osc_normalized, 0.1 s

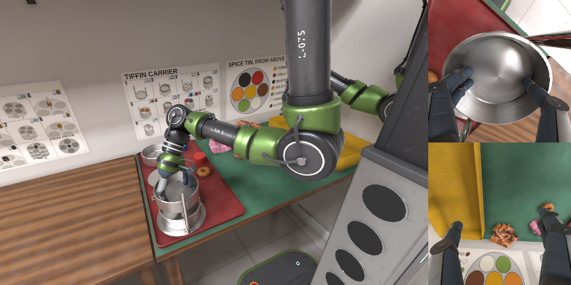R 417 -202 234, 18 0 -98, -17 99 -3, 126, tips 0 -75 146, 12 74 147, -12 74 147. L 262 403 117, 0 0 -100, -53 85 0, 83, tips 0 47 147, 12 -53 147, -12 -53 147. Base. Camera -228 466 570, 80 -33 -50, -40 -92 -4

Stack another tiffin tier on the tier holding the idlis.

[0.000, 0.000, 0.000, 0.000, 0.000, 0.000, -1.00, 0.000, 0.000, 0.000, 0.000, 0.000, 0.000, 0.000, 0.000, 0.000, 0.001, 0.001, -0.024, -0.001, 0.002, 0.007, -1.00, 0.000, 0.000, 0.000, 0.000, 0.000, 0.000, 0.000, 0.000, 0.000, 0.000, 0.000, 0.000]
